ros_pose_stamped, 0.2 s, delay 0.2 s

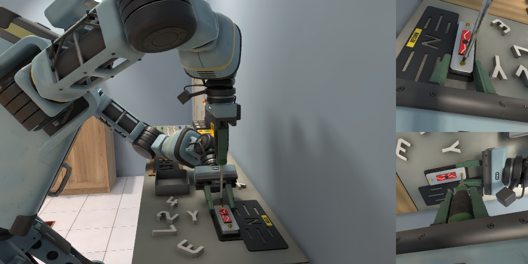R 453 -215 165, 1 1 -100, 6 100 2, 29. L 457 -212 20, -9 -86 -50, -99 10 -1, 42. Base. Camera 235 -927 381, 22 95 -22, 97 -23 -1
right_pose: {position: {x: 0.4535, y: -0.2147, z: 0.1651}, orientation: {x: 0.032, y: 0.999, z: 0.008, w: 0.005}}
right_gripper: {position: 0.0289}
left_pose: {position: {x: 0.4571, y: -0.2120, z: 0.0196}, orientation: {x: 0.577, y: -0.645, z: 0.339, w: 0.369}}
left_gripper: {position: 0.0416}
base: {forward: 0.0000, left: 0.0000, turn_left: 0.000}

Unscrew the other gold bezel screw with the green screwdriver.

right_pose: {position: {x: 0.4546, y: -0.2130, z: 0.1654}, orientation: {x: 0.442, y: 0.897, z: 0.006, w: 0.003}}
right_gripper: {position: 0.0000}
left_pose: {position: {x: 0.4570, y: -0.2118, z: 0.0194}, orientation: {x: 0.578, y: -0.645, z: 0.338, w: 0.369}}
left_gripper: {position: 0.0303}
base: {forward: -0.0001, left: -0.0001, turn_left: 0.000}
